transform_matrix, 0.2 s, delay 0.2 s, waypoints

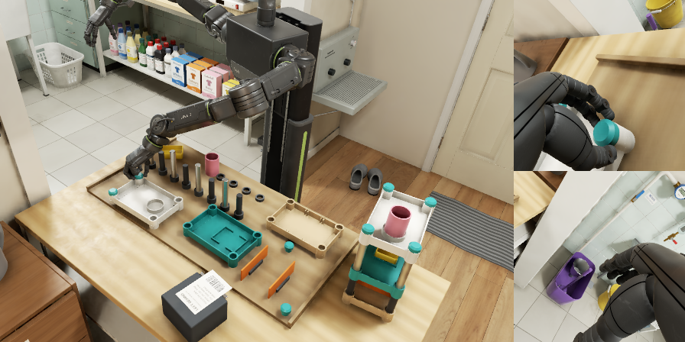R 502 -381 1171, 0 0 -100, 97 25 0, 81, tips 13 -10 103, 18 89 104, 3 90 105, -11 90 102, -24 88 86. L 618 79 896, 0 0 -100, -97 26 0, 23, tips 8 -19 104, 24 -53 105, 6 -56 105, -9 -36 47, -19 -35 43. Base. Camera 1049 1180 1796, -52 -61 -61, -79 61 6
right matrix: -0.255 0.967 0.000 0.502 0.967 0.255 0.001 -0.381 0.001 0.000 -1.000 1.171; gripper: 0.081; thumb: 0.013 -0.010 0.103; index: 0.018 0.089 0.104; middle: 0.003 0.090 0.105; ring: -0.011 0.090 0.102; little: -0.024 0.088 0.086
left matrix: -0.258 -0.966 -0.001 0.618 -0.966 0.258 0.000 0.079 0.000 0.001 -1.000 0.896; gripper: 0.023; thumb: 0.008 -0.019 0.104; index: 0.024 -0.053 0.105; middle: 0.006 -0.056 0.105; ring: -0.009 -0.036 0.047; little: -0.019 -0.035 0.043
base: 0.000 0.000 0.000

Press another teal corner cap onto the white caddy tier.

right matrix: -0.240 0.971 0.000 0.501 0.971 0.240 0.001 -0.381 0.001 0.000 -1.000 1.171
left matrix: -0.257 -0.966 0.001 0.610 -0.966 0.257 -0.001 0.098 0.001 -0.001 -1.000 0.921; gripper: 0.052; thumb: 0.012 -0.007 0.105; index: 0.021 -0.071 0.105; middle: 0.005 -0.071 0.105; ring: -0.009 -0.034 0.051; little: -0.018 -0.034 0.048
base: 0.000 0.000 -0.001
